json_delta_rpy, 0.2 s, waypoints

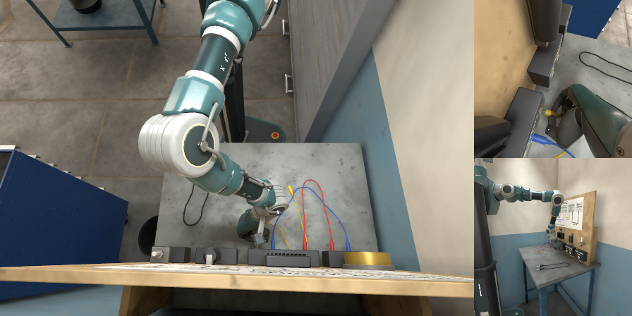R 232 -573 871, 47 -30 -83, -88 -23 -42, 0, tips 17 35 107, 19 56 108, 6 45 63, -10 43 56, -22 41 51. Base. Camera 232 -627 1705, -18 32 -93, 93 36 -5

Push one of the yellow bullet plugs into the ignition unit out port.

{"arm": {"position": {"x": 0.4, "y": -1.8, "z": 0.2}, "rotation": {"roll": -0.1, "pitch": 0.0, "yaw": 0.1}, "thumb": {"thumb_x": 1.5, "thumb_y": 13.5, "thumb_z": -7.5}, "index": {"index_x": 2.5, "index_y": -12.5, "index_z": -7.5}, "middle": {"middle_x": 0.0, "middle_y": 0.0, "middle_z": -0.1}, "ring": {"ring_x": -0.1, "ring_y": 0.2, "ring_z": 0.3}, "little": {"little_x": 0.3, "little_y": 0.0, "little_z": 0.0}}, "base": {"forward": 0.0, "left": -0.1, "turn_left": 0.0}}
